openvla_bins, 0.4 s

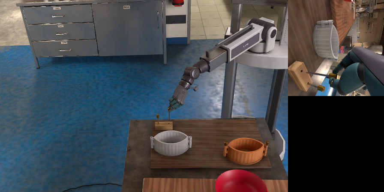R 146 68 1883, -66 62 42, 2 57 -82, 0, tips 15 38 122, 16 62 122, 7 32 70, -8 28 64, -17 31 56. Base. Camera 2121, -6 -82 -57

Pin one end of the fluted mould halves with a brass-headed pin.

140 115 89 125 123 123 0 128 128 128 128 128 128 128 128 128 128 128 128 128 128 128 128 128 128
